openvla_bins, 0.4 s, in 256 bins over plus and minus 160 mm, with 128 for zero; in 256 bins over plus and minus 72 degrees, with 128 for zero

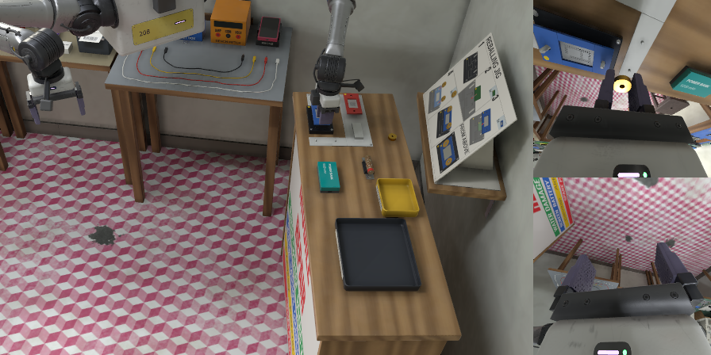R -497 -158 1479, -1 72 70, -94 24 -26, 94. L 174 -183 1857, -5 71 71, 17 70 -69, 25. Base. Camera 1262, 5 -70 -71

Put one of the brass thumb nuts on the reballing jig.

128 128 128 128 128 128 255 127 117 149 130 94 93 35 128 128 128
